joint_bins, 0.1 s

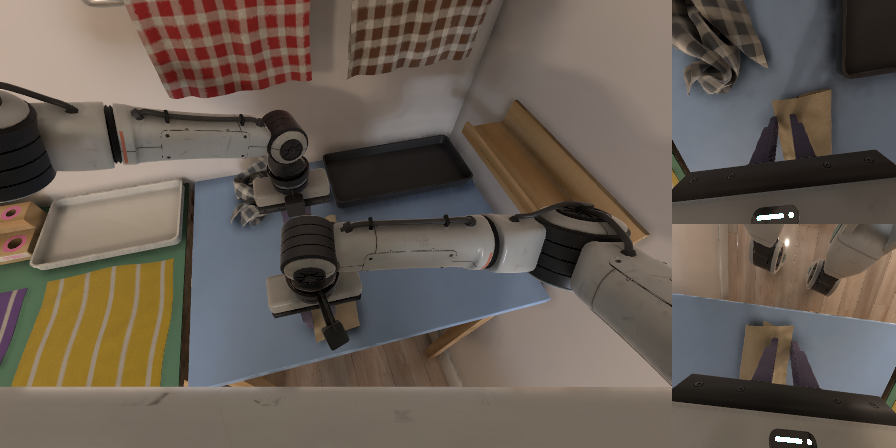R joints 58 9 -90 105 58 -93 82, 304 31 24, 0 0 -100, -22 98 0, 24. L joints 82 17 -109 78 89 -69 -105, 485 78 23, -4 -1 -100, 23 -97 0, 23. Torso joints 377. Base. Head 0 56. Camera 141 0 574, 56 0 -83, 0 -100 0

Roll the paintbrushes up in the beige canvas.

128 128 128 127 128 129 127 47 127 128 128 127 128 128 128 45 128 128 128 128 128 128
